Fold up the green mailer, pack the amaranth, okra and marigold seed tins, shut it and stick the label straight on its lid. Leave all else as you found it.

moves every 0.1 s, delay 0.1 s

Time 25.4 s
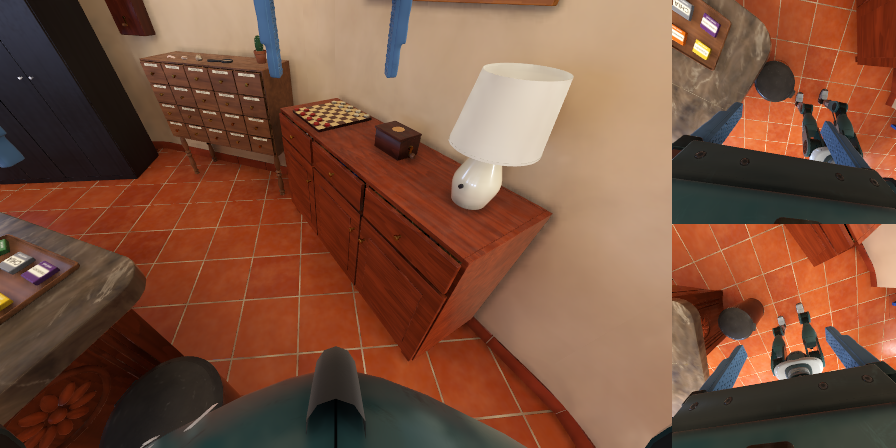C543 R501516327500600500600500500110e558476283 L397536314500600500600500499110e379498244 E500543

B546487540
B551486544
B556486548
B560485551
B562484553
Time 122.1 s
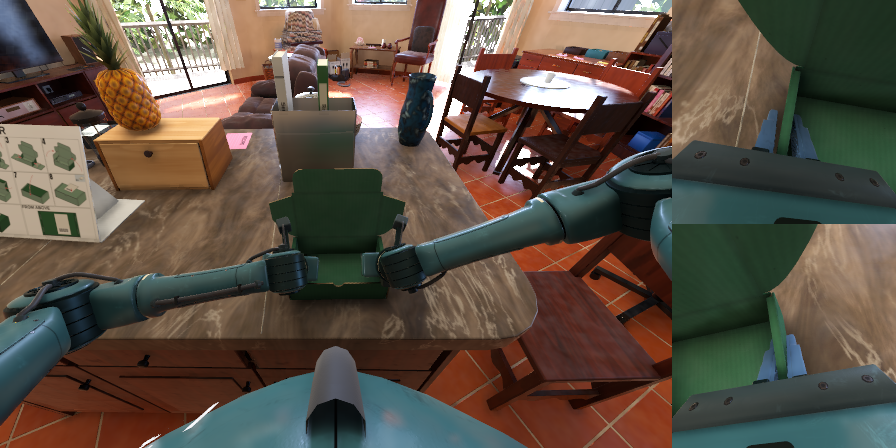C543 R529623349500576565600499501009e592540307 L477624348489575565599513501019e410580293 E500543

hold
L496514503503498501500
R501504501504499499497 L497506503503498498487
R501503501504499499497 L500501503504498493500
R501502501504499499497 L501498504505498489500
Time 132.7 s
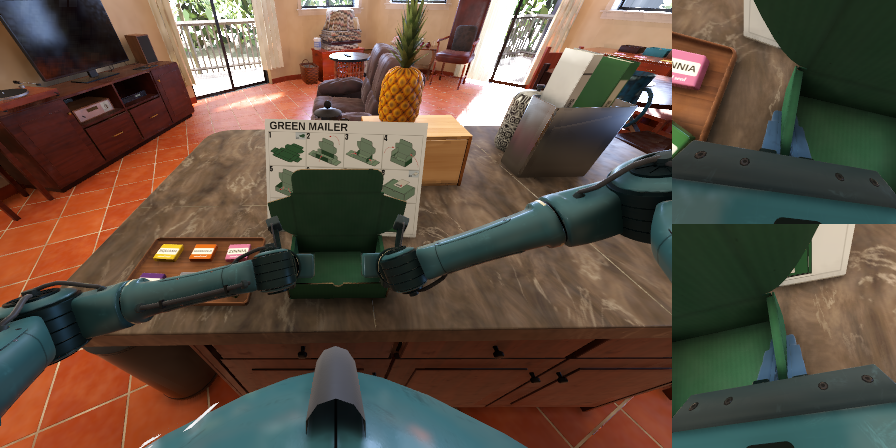C543 R529622349499574567600500501009e592541306 L478623348499575566600500501009e406581289 E500543

hold
R501499502501500500516 L500499505502500500516
R502494503500500501500 L500495509e500495504
R501493503 L499494509
R500493500499500500500 L500494501500500500500
R500481494491501499500 L500481493491500500500
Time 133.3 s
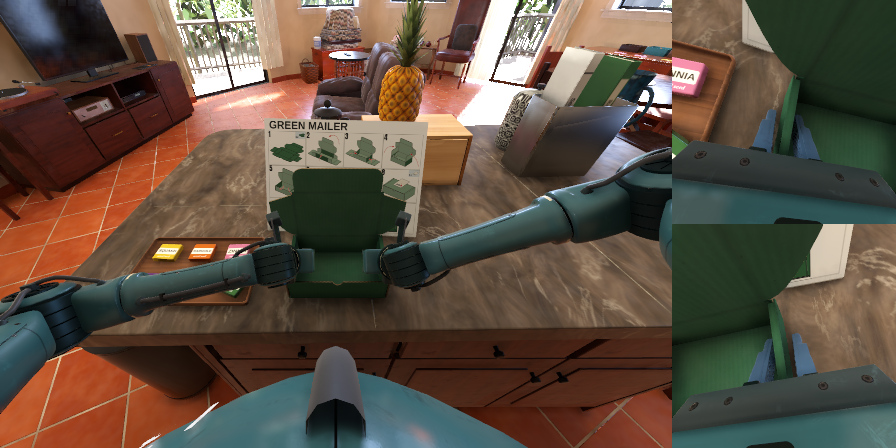C543 R529620350499575566600501501025e593539305 L478621350499575566600500501025e406579290 E500543

R501467489483501499505 L499465486482500500540
R504461485479500500500 L495459483477500500540
R509463484478500500500 L486463483478501500536
R521472488485500500500 L468479486484501499500
R535482494494500501500 L451496490491501500500e461487477
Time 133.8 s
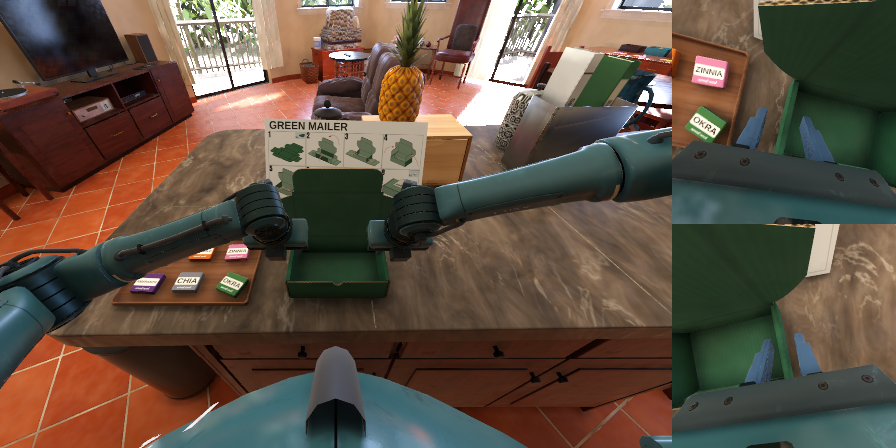C543 R532603343500592539600500501030e600523299 L473604343500592538600500500056e402569293 E500543

R543490496497500500500 L443504492495501500500e457487468
R545494496498500500500 L443506493496501500500e459487464
R544495497 L443506494496501500500
R541496497499500500500e526501471 L443506494495502500500
R525497498 L442506494495502500500
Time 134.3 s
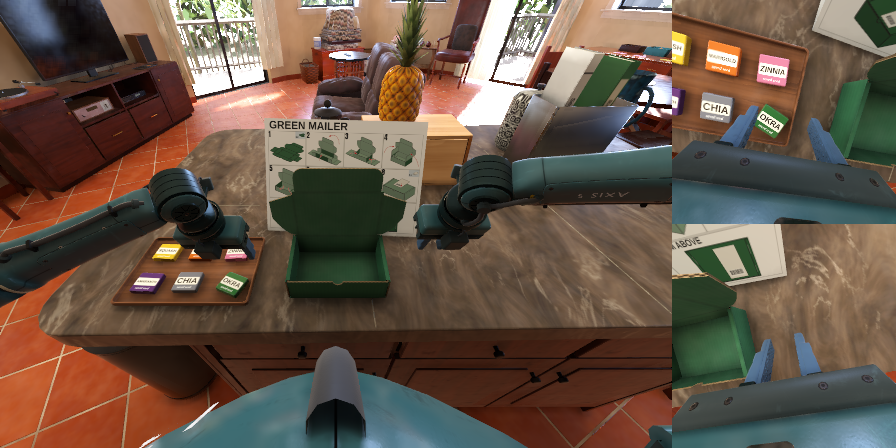C543 R556598340499594535600501501030e619522282 L441606339501596529600500497070e381561274 E500543

R507499499 L442506494496501500500
L442506494496501500500
L443506494496501500500
L443505494496501501500
L447505494496501501500
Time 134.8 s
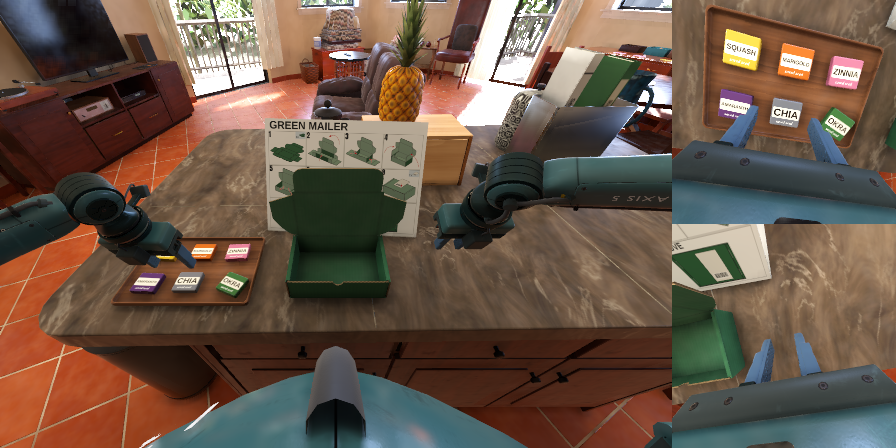C543 R560597340499594535600500501030e620522281 L412610336502598521600500495070e372554260 E500543

L467503497
L490501499
hold
R501500500
hold
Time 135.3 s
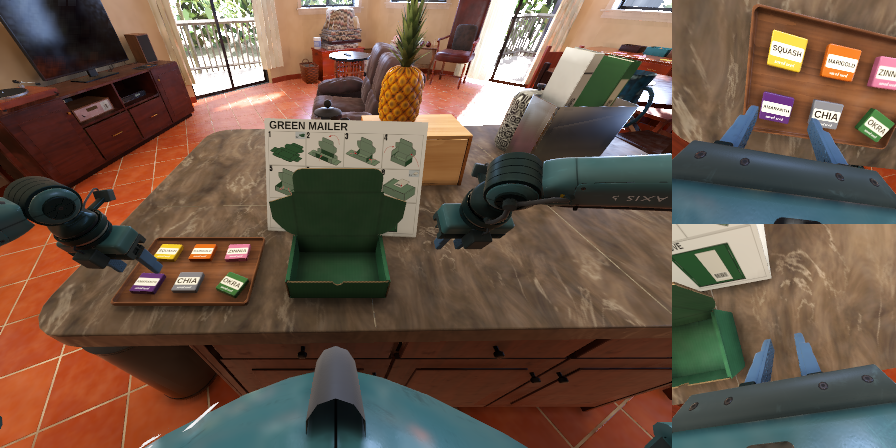C543 R560597340499594535600500501030e620522281 L397611335501598517600500494070e370550254 E500543

hold
R500499500
R500499499
R500499499
hold
hold
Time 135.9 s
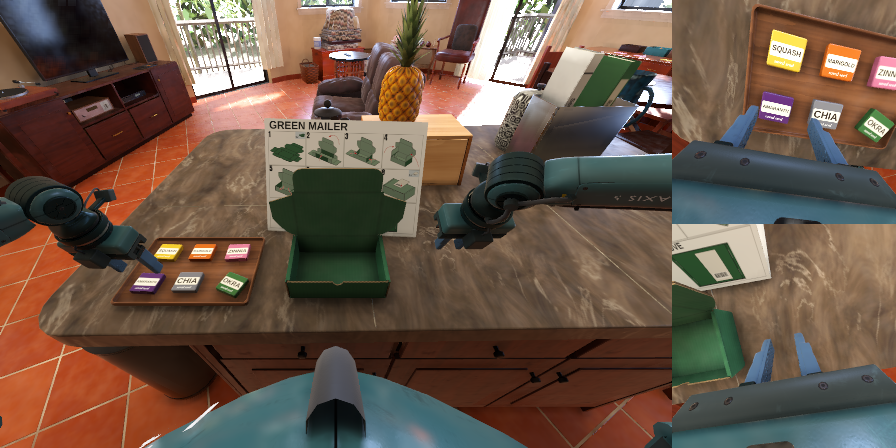C543 R560597340499594535600500501030e620522281 L397611335501598517600500494070e370551254 E500543

L495518498500501500500
L491534496
L493533498
L498524502
L500513503
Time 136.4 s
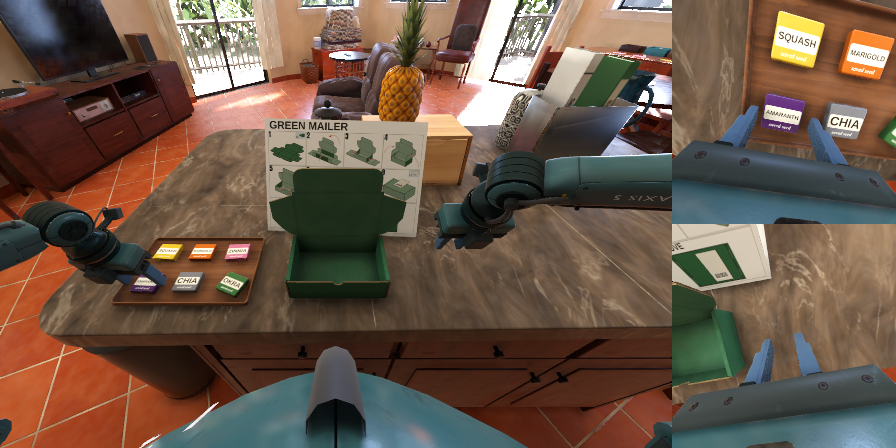C543 R561597340499594535600500501030e620522281 L395623334501598517600500493070e370553254 E500543

hold
hold
L500500500500500500497
hold
L500500500500500500497
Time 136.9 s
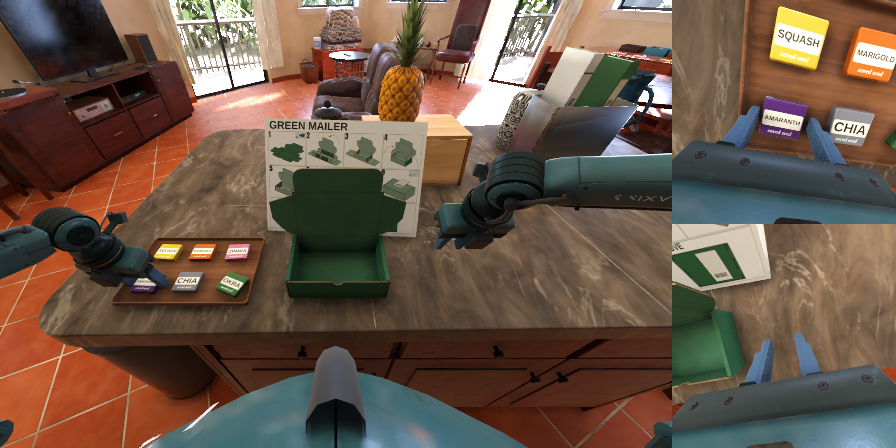C543 R560597340499594535600500501030e620522281 L395626334501598517600500493067e371554255 E500543

hold
L500499500500500500497
hold
L500500500500500500497
hold
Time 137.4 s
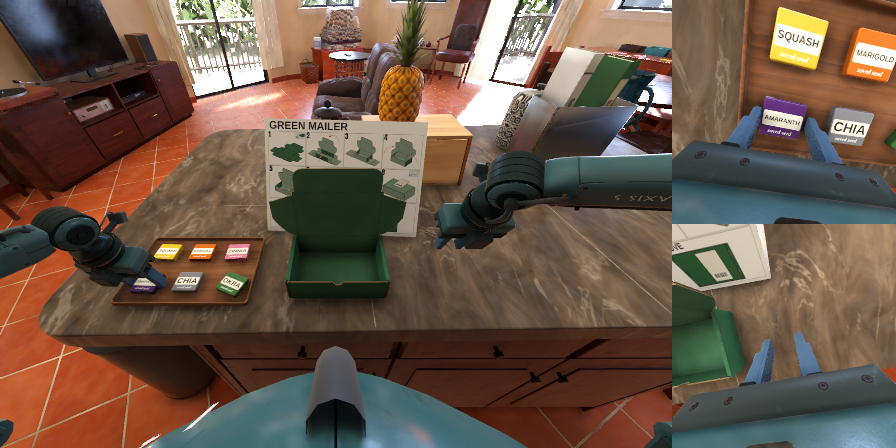C543 R560597340499594535600500501030e620522281 L395625334501598517600500493058e371554255 E500543

L500500500500500500497
hold
L500500500500500500497
hold
L500500500500500500497
L500500500500500500497
L500500500500500500497
L500500500500500500497
L500500500500500500497
L500496500
L500478500500500500497
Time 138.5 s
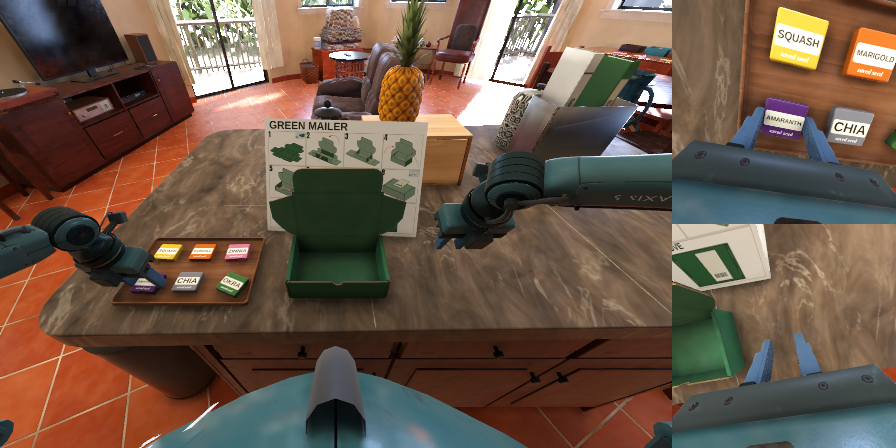C543 R560597340499594535600500501030e620522281 L395625334501598517600500493054e371554255 E500543

L503458500
L515453501
L529459502
L545476504e507505522
L557490506499499500500e512512531
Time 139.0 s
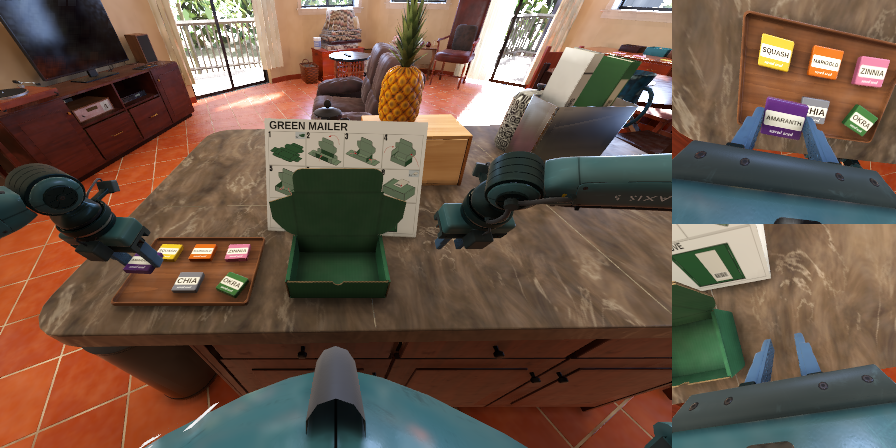C543 R561597340499594535600500501030e620522281 L404605335501598518600500493054e370551256 E500543

L562498507e518516538
L562500507500499500500e522518539
L562500507
L562500507500499499500
L563500507
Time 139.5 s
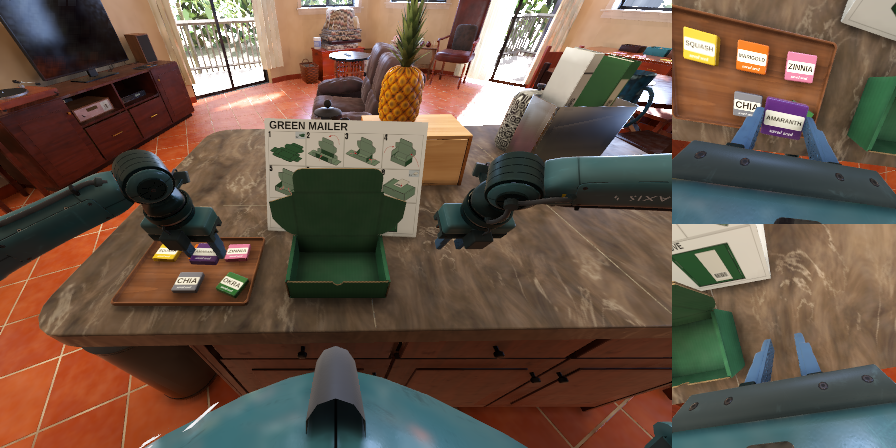C543 R561597340500594535600500501030e620522281 L442603339501598517600500495054e385561281 E500543

L562499507500499500500
L561499507
L562500507500499500500e547506534
L562500507e550502531
L562499507500499500500e552500527
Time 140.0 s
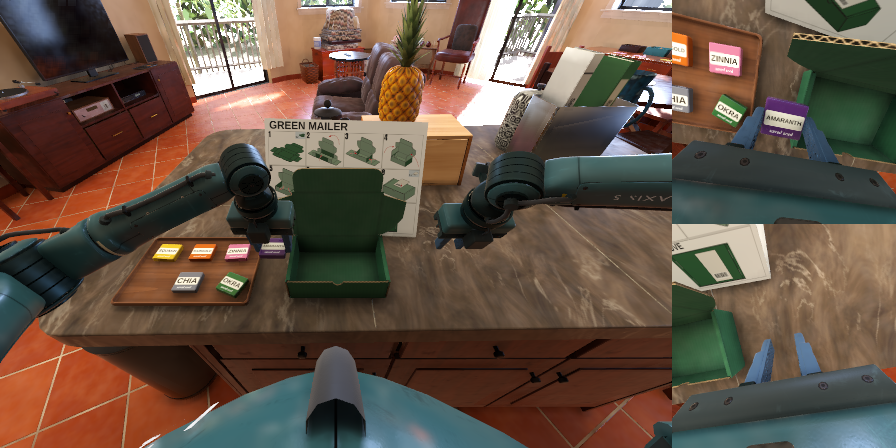C543 R560597340500594535600500501030e620522281 L477603342500599517600500497054e411566300 E500543

L562499508
L562500508501499499500
L558505508
L551512508
L533524508
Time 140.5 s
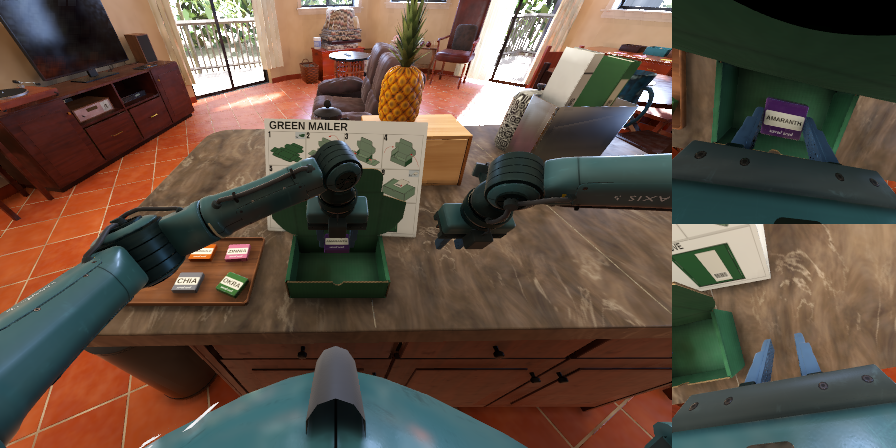C543 R560597340499594535600500501030e620522281 L510605346500599517600500499054e440566309 E500543

L515534508500500500500
L506538508e508511496
L504537507
L502528505
L501518502
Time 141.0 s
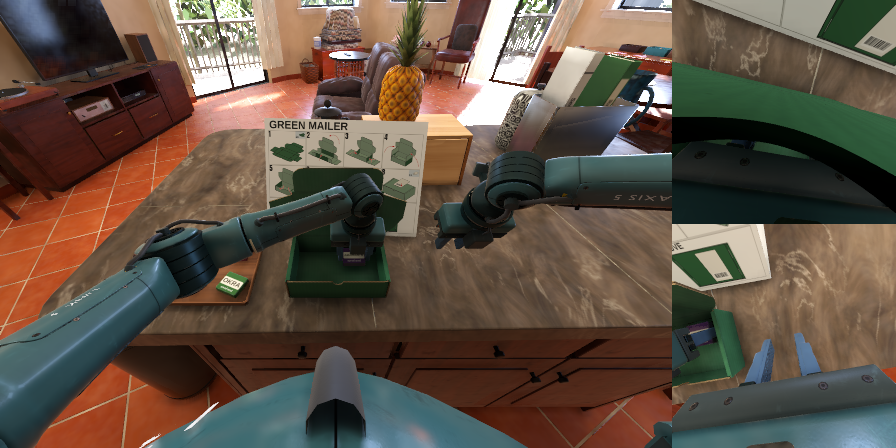C543 R560597340499594535600500501030e620522280 L515623349500599517600501499054e447571307 E500543

L500509500
hold
hold
L500500500
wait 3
L500500500500500500511
hold
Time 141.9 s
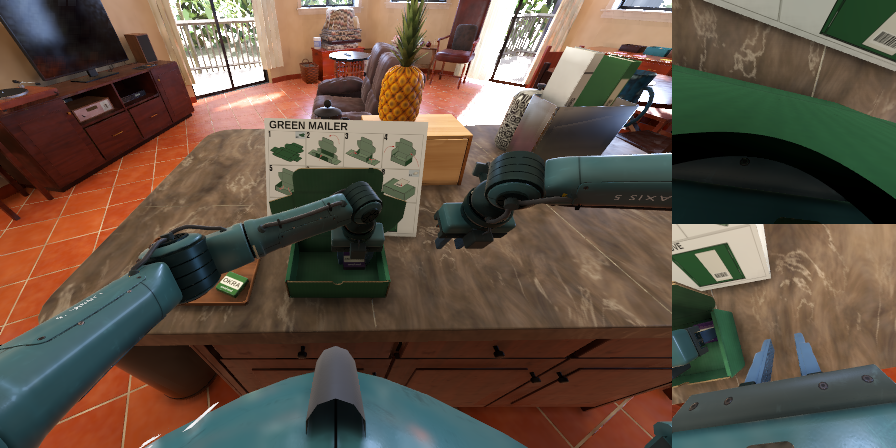C543 R560597340499594535600500501030e620522281 L515625350500598517600500499054e447572306 E500543

hold
hold
L500499500
L497483497
L493463493500500500505
L488454490
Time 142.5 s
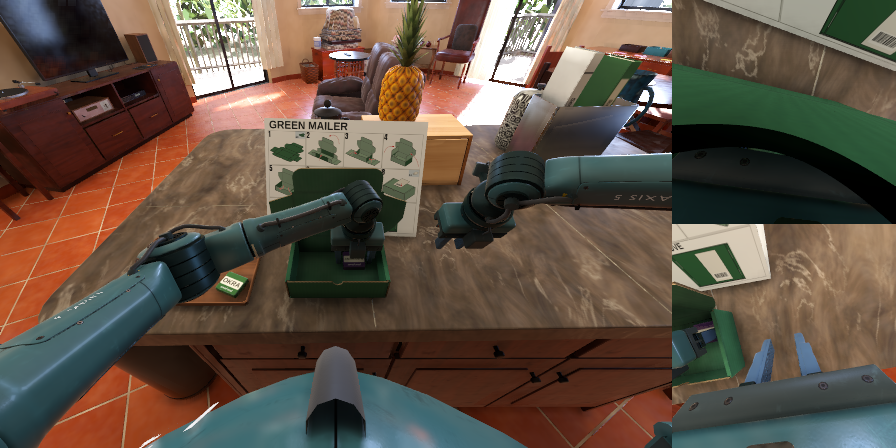C543 R560597340499594535600500501030e620522280 L515622349500598517600500499065e446571307 E500543

L482455489500501500500
L467471488499504500500
L449492487499508500500e448499492
L440504486499510500500
L438507486500510500500
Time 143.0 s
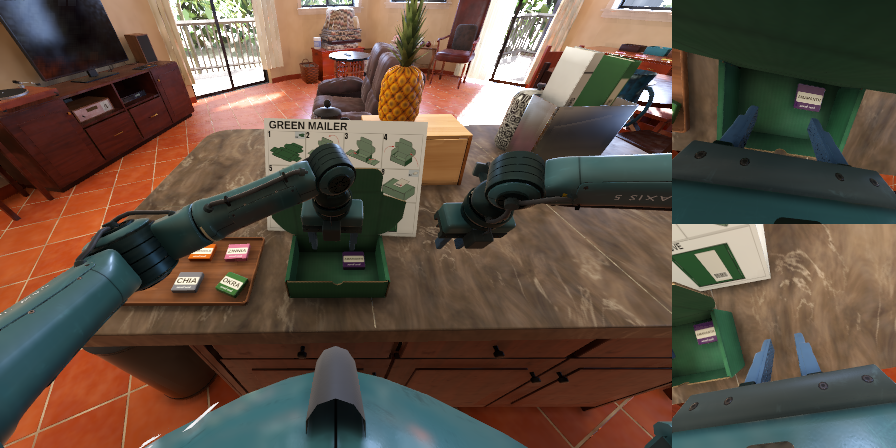C543 R560597340499594535600500501030e620522280 L495605343502598518600500491070e422567305 E500543

R500500500 L439508486500510500500
L440508486499511500500
L439508486499510501500
L439508487499510501500
L440508487499510500500
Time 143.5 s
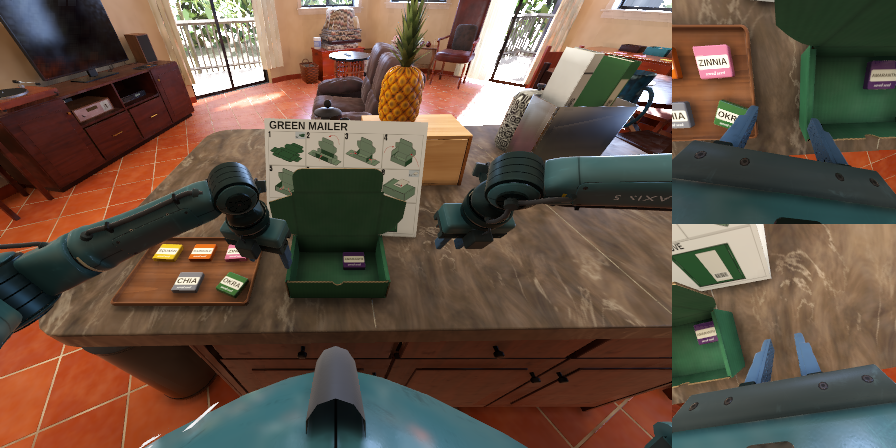C543 R560597340499594535600500501030e620522281 L461609335505598517596500471070e391566286 E500543

L442507487500510500500
L461504491500506500500
L485502497500502500500
hold
L501500501
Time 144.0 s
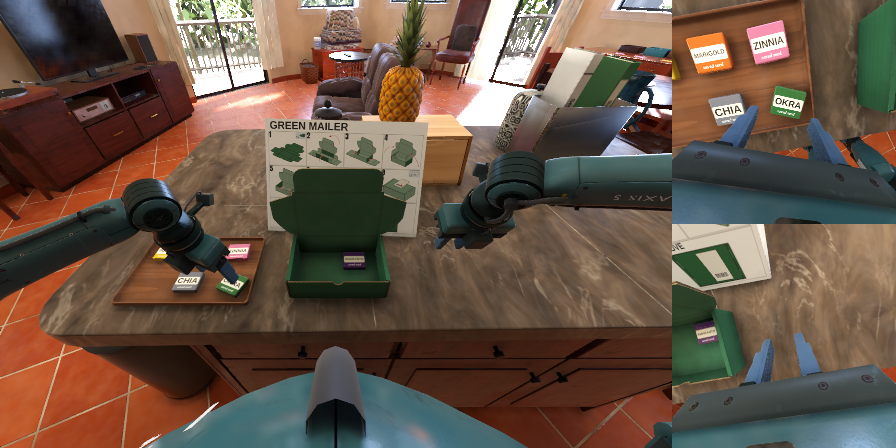C543 R560597340499594535600500501030e620522281 L441611331507598516592500460070e380562273 E500543

hold
hold
L501518500500501500500e501502500
L502534500
L502533501500501500500
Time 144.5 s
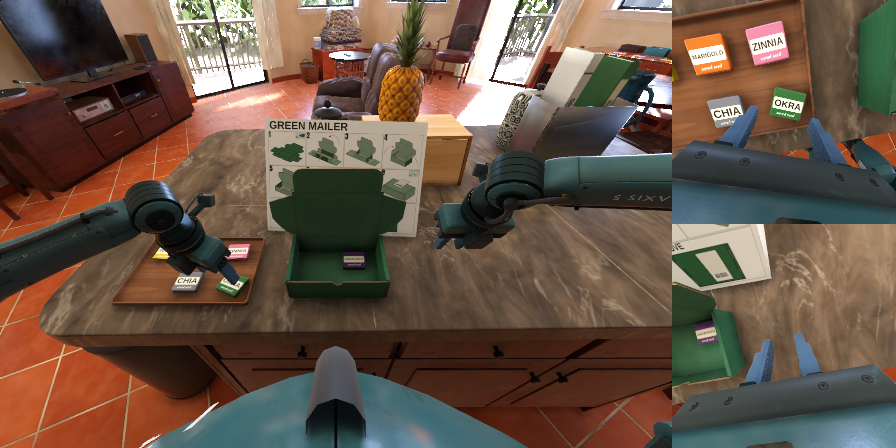C543 R560597340499594535600500501030e620522281 L441617331507598516591500459070e380563273 E500543

L502524502
L501513502
hold
hold
L500500499500500500497
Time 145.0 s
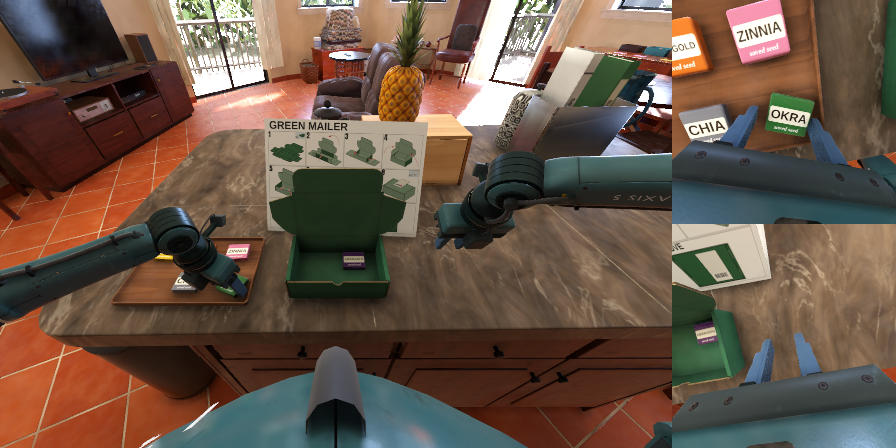C543 R560597340499594535600500501030e620522281 L442625332507598516591500459070e381566273 E500543

hold
L500500500500500500497
hold
L500500500500500500497
hold
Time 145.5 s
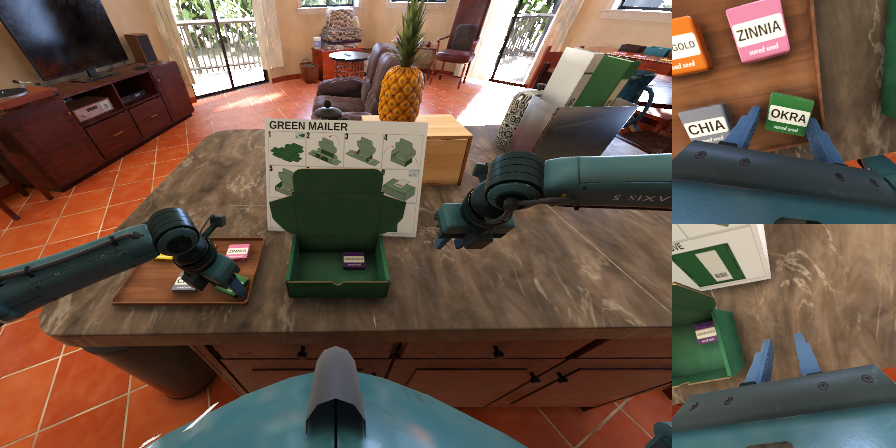C543 R560597340499594535600500501030e620522281 L442626332507598516591500459061e381566273 E500543

L500500500500500500497
hold
L500500500500500500497
hold
L500500500500500500497
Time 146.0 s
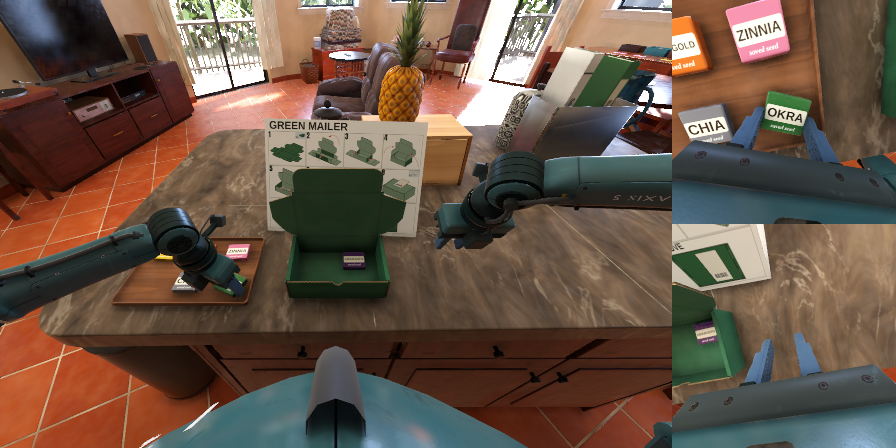C543 R560597340499594535600500501030e620522281 L442626332507598516591500459055e381566273 E500543

hold
L500500500500500500497
L500500500500500500497
L500500500500500500497
L500500500500500500497
L500500500500500500497
L500496500
L501478500500500500497
L503460501
L511455502500498500500
L523459505499495500500
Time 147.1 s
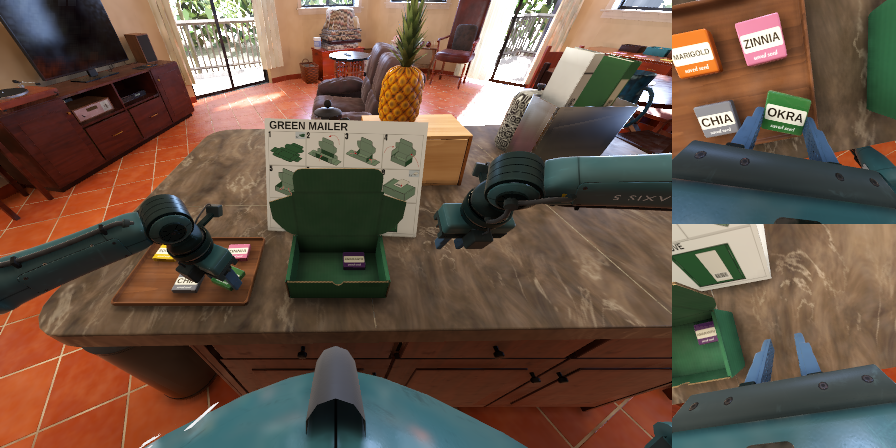C543 R560597340499594535600500501030e620522281 L443614332507598516591500459054e382562275 E500543

L539473509499492500500
L551488512500488500500e538506542
L556496513500487501500
L557498514500487501500
L558498514501487500500
